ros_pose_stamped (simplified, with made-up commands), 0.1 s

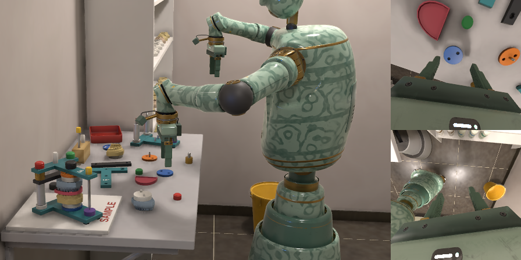R 412 -354 1047, 0 1 -100, 48 -88 -1, 60. L 409 376 899, -1 -1 -100, 42 -91 0, 73. Base. Camera -66 2020 1486, 22 -94 -28, -97 -24 3
right_pose: {position: {x: 0.4125, y: -0.3542, z: 1.0474}, orientation: {x: -0.968, y: -0.249, z: -0.002, w: 0.007}}
right_gripper: {position: 0.0598}
left_pose: {position: {x: 0.4086, y: 0.3757, z: 0.8989}, orientation: {x: 0.977, y: 0.215, z: -0.003, w: 0.003}}
left_gripper: {position: 0.0727}
base: {forward: 0.0000, left: 0.0000, turn_left: 0.000}

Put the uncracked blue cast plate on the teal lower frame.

right_pose: {position: {x: 0.4131, y: -0.3547, z: 1.0470}, orientation: {x: -0.968, y: -0.249, z: -0.002, w: 0.007}}
left_pose: {position: {x: 0.4084, y: 0.3846, z: 0.8984}, orientation: {x: 0.974, y: 0.228, z: -0.003, w: 0.003}}
base: {forward: 0.0000, left: 0.0002, turn_left: 0.000}
